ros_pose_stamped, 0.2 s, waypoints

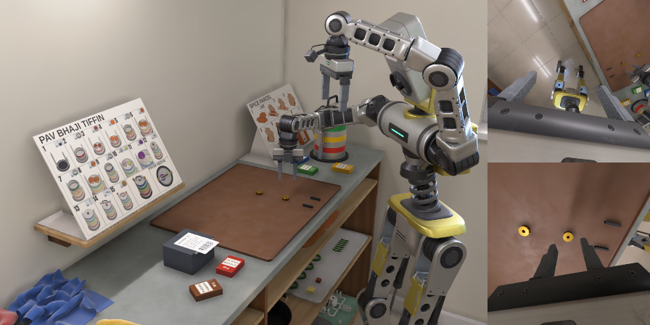R 367 -311 94, -1 0 -100, -94 33 0, 42. L 390 109 507, 0 0 -100, 0 -100 0, 110. Base. Camera 1001 1452 928, -24 -89 -38, -97 26 0
right_pose: {position: {x: 0.3668, y: -0.3106, z: 0.0943}, orientation: {x: 0.578, y: -0.816, z: 0.000, w: 0.003}}
right_gripper: {position: 0.0419}
left_pose: {position: {x: 0.3897, y: 0.1094, z: 0.5073}, orientation: {x: 1.000, y: 0.000, z: 0.000, w: 0.000}}
left_gripper: {position: 0.1100}
base: {forward: 0.0000, left: 0.0000, turn_left: 0.000}

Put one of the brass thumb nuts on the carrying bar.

right_pose: {position: {x: 0.3744, y: -0.3013, z: 0.0873}, orientation: {x: 0.582, y: -0.813, z: 0.000, w: 0.002}}
left_pose: {position: {x: 0.3891, y: 0.1093, z: 0.5073}, orientation: {x: 1.000, y: 0.001, z: 0.000, w: 0.000}}
